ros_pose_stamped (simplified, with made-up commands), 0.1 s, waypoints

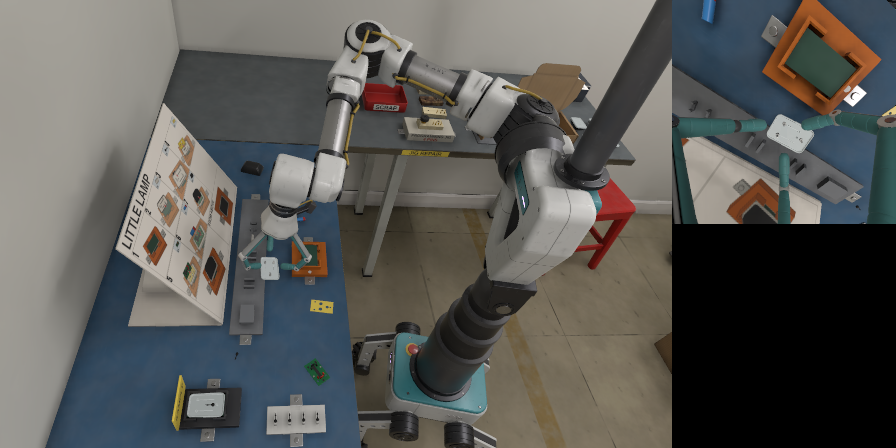R 546 25 4, 13 3 -99, -30 95 -1, 53, tips 0 -33 174, 28 17 174, -28 17 174. Base. Camera 393 627 864, 1 -67 -74, -98 -15 12
pose: {position: {x: 0.5456, y: 0.0247, z: 0.0039}, orientation: {x: -0.152, y: 0.986, z: 0.006, w: 0.069}}
gripper: {position: 0.0530}
thumb: {thumb_x: 0.0000, thumb_y: -0.0329, thumb_z: 0.1741}
index: {index_x: 0.0284, index_y: 0.0165, index_z: 0.1738}
middle: {middle_x: -0.0284, middle_y: 0.0166, middle_z: 0.1738}
base: {forward: 0.0000, left: 0.0000, turn_left: 0.000}

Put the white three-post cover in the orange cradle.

pose: {position: {x: 0.5477, y: 0.0261, z: -0.0111}, orientation: {x: -0.153, y: 0.985, z: 0.009, w: 0.073}}
thumb: {thumb_x: 0.0000, thumb_y: -0.0331, thumb_z: 0.1737}
index: {index_x: 0.0286, index_y: 0.0165, index_z: 0.1736}
middle: {middle_x: -0.0287, middle_y: 0.0159, middle_z: 0.1736}
base: {forward: 0.0000, left: 0.0005, turn_left: 0.000}
